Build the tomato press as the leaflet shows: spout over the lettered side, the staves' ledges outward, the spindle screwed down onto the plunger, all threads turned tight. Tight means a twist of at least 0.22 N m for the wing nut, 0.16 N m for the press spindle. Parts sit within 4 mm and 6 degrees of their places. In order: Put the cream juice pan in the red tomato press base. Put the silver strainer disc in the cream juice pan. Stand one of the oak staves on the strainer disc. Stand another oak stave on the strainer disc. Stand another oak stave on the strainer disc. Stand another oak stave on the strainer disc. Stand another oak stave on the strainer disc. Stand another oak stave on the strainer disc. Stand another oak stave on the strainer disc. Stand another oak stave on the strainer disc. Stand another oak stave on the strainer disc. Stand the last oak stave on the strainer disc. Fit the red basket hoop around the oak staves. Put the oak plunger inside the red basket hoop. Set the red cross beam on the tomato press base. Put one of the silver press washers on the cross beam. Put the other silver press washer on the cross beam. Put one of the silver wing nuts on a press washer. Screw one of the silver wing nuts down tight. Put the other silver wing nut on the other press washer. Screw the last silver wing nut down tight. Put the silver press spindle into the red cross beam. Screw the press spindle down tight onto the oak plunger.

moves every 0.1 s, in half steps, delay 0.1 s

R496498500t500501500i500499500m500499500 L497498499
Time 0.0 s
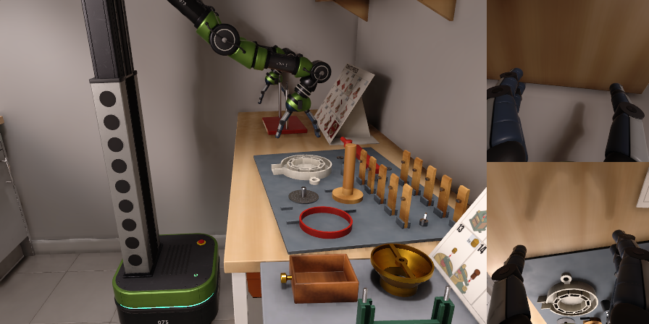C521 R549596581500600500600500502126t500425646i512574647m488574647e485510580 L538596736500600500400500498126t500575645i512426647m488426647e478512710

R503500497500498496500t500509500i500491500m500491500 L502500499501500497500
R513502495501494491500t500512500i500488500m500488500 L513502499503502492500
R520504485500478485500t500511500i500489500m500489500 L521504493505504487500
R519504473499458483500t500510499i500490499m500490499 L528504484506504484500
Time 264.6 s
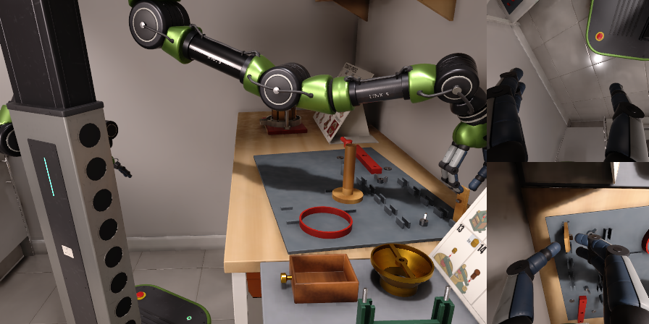C521 R619585433496600500401496490022t500480646i512519647m488519646e526533470 L367646588515595526452530418126t500575645i512426647m488426647e325572515

hold
hold
hold
Rt500504500i500495500m500496500
Rt500505500
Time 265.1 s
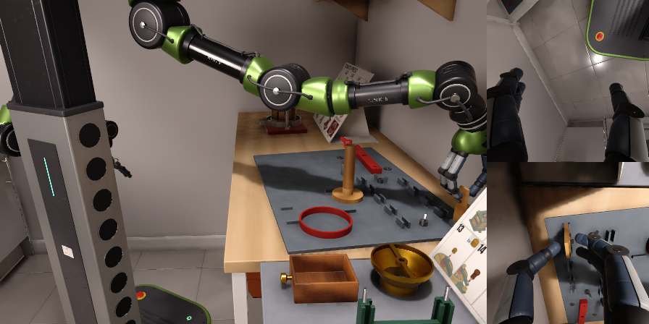C521 R619587433496600500401496490022t500480646i512519647m488519646e526534470 L367646588515595526452530418126t500575645i512426647m488426647e325572515

Rt500505500i500494500m500496500
Rt500505500i500494500m500495500
Rt500505500i500494500
Rt500505500i500494500m500495500
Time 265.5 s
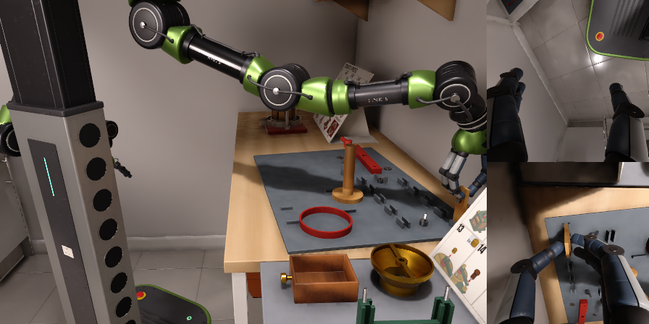C521 R619587433496600500401496490010t500486646i512512647m488514646e526534470 L367646588515595526452530418126t500575645i512426647m488426647e325572515

Rt500505500i500494500m500495500
Rt500500499i500499499m500495500
Rt500503498i500496498m500499499
Rt500508496i500494497m500497498
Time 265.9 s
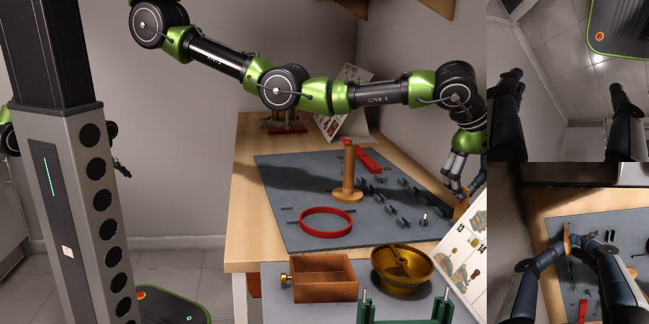C521 R619587433496600500401496490005t500487646i512510647m488510647e526534470 L367646588515595526452530418126t500575645i512426647m488426647e325572515

Rt500512495i500491496m500495497
Rt500512495i500490496m500493497
hold
R496490502
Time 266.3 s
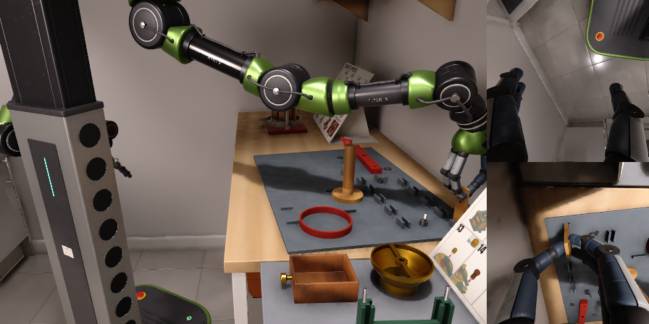C521 R619587433496600500401496490003t500490645i512509647m488511646e526534470 L367646588515595526452530418126t500575645i512426647m488426647e325572515

R494478502
R487462510508504503500
R475450523516508508500
R451448549534512518500
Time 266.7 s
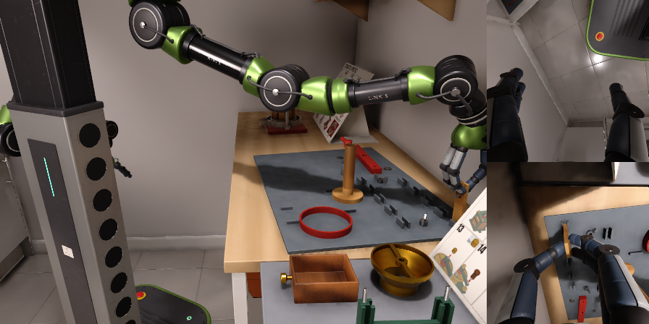C521 R618583434495600502400495491003t500490645i512509647m488511646e526534470 L367646588515595526452530418126t500575645i512426647m488426647e325572515

R430458577549512525500
R421478602560498529500
R427494622561476522500
R448504630556450505500
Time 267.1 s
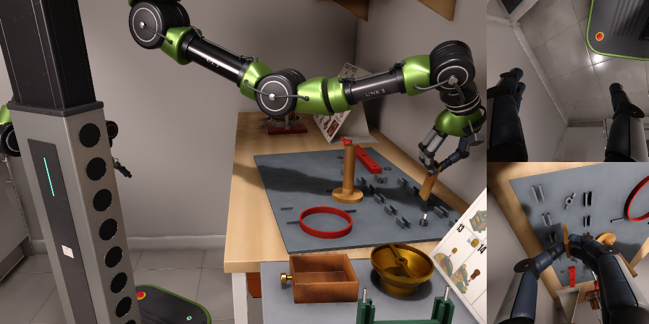C521 R607577448483594529402484492003t500490645i512509647m488511646e524537469 L367646588515595526452530418126t500575645i512426647m488426647e325572515

R474506635550432484500
R500504634542424465500
R519502638536424450500
R532502643528428443500
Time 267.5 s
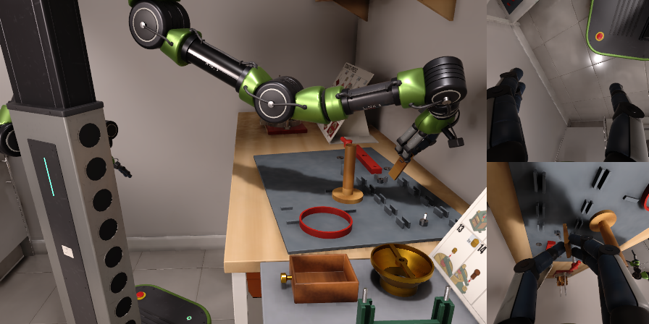C521 R603578471476586545412501452003t500490645i512509647m488511646e523542473 L367646588515595526452530418126t500575645i512426647m488426647e325572515

R540504652522432439500
R543508660513438443500
R544514666504442446500
R541520669495446448500
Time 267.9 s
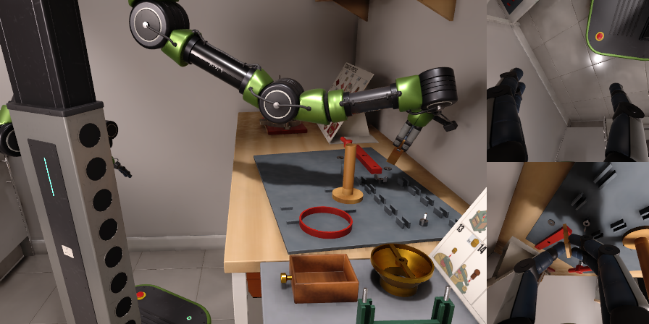C521 R611579497487587547444533424003t500490645i512509647m488511646e525544482 L367646588515595526452530418126t500575645i512426647m488426647e325572515

R537522671489448448500
R534520670484448446500
R532514669480448441500
R529502668480448432500
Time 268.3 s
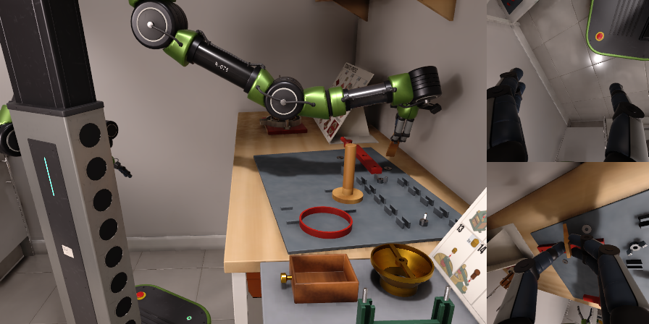C521 R618583526501592539482538409003t500490645i512509647m488511646e528545497 L367646588515595526452530418126t500575645i512426647m488426647e325572515

R526492667481448428500
R518486657477456434500
R509488641469468448500
R502494603455494471500t500510496m500492497
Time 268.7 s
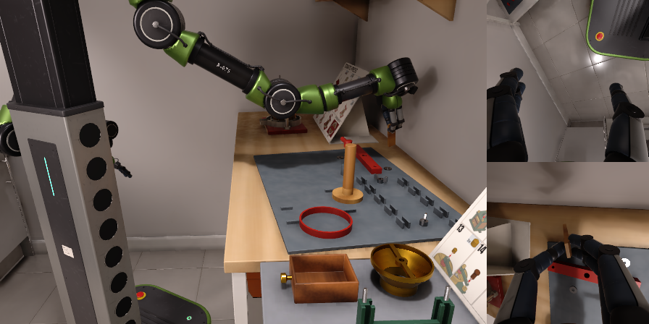C521 R624582557531591529525521406003t500490645i512509647m488511646e526550516 L367646588515595526452530418126t500575645i512426647m488426647e324572515

R498500564444520491500
R497500523437548505500
R494490500435564506500
R492466497438568496500
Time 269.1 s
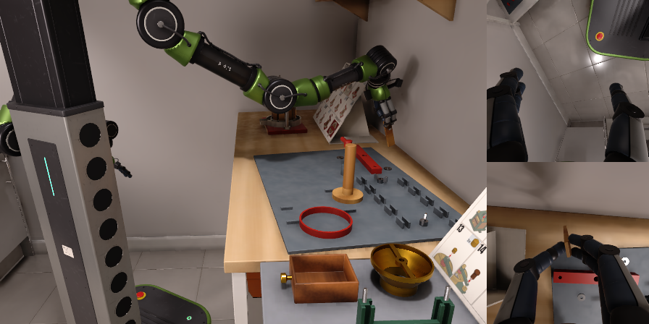C521 R624583564533594489506486401003t500490645i512509647m488511646e525547530 L367646588515595526452530418126t500575645i512426647m488426647e324572515

R493434505442564481500
R491398525450546463500
R490370548453524450500
R482360570459498448500
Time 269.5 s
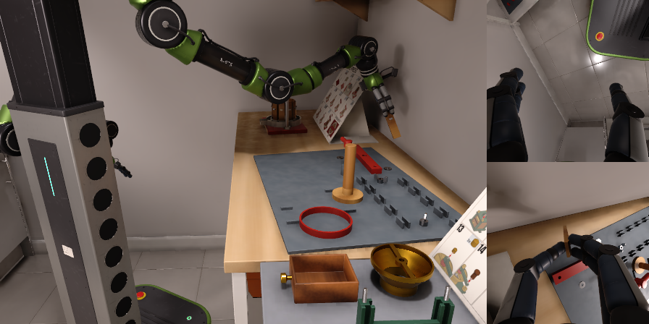C521 R623569566540578451473459413003t500490645i512509647m488511646e522544543 L367646588515595526452530418126t500575645i512426647m488426647e324572515

R474360589463480453500
R466372605468464459500
R460382617471456467500
R455394625471450473500
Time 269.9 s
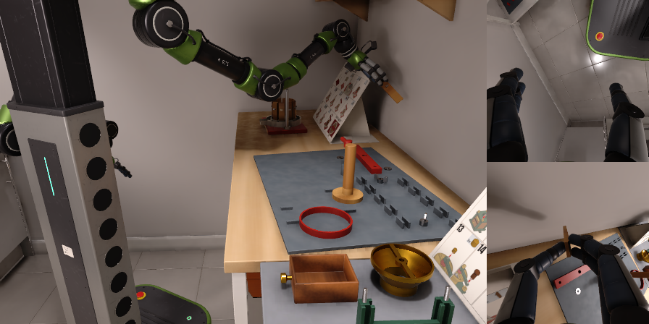C521 R620546583566554447476448418003t500490645i512509647m488511646e515545554 L367646588515595526452530418126t500575645i512426647m488426647e324572515

R453404621474450479500
R463434587481462486500
hold
R493490509497494497500
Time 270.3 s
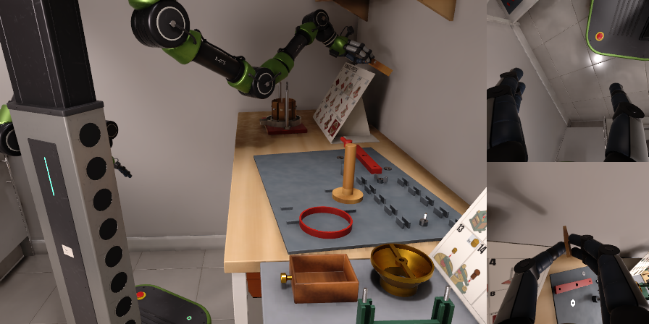C521 R614533600581541458489440420003t500490645i512509647m488511646e511545561 L367646588515595526452530418126t500575645i512426647m488426647e324572515

R499498498
hold
R494496507498496501500
R480482550490476498500
